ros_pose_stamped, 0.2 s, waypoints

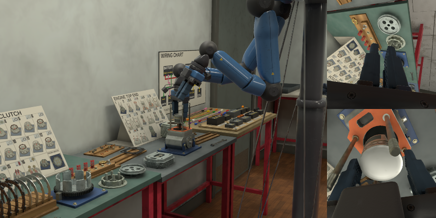R 513 41 969, 0 -1 -100, -89 46 0, 68. L 360 389 1115, 44 28 -85, -80 55 -24, 12. Base. Camera -329 1968 1349, 43 -89 -17, -90 -44 0
right_pose: {position: {x: 0.5129, y: 0.0406, z: 0.9695}, orientation: {x: 0.522, y: -0.853, z: 0.002, w: 0.002}}
right_gripper: {position: 0.0683}
left_pose: {position: {x: 0.3599, y: 0.3889, z: 1.1148}, orientation: {x: -0.476, y: 0.837, z: 0.011, w: 0.269}}
left_gripper: {position: 0.0117}
base: {forward: 0.0000, left: 0.0000, turn_left: 0.000}

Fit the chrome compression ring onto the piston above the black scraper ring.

right_pose: {position: {x: 0.5131, y: 0.0407, z: 0.9822}, orientation: {x: 0.573, y: -0.820, z: 0.003, w: 0.002}}
right_gripper: {position: 0.0713}
left_pose: {position: {x: 0.3597, y: 0.3890, z: 1.1151}, orientation: {x: -0.476, y: 0.837, z: 0.011, w: 0.269}}
base: {forward: 0.0000, left: -0.0001, turn_left: 0.000}
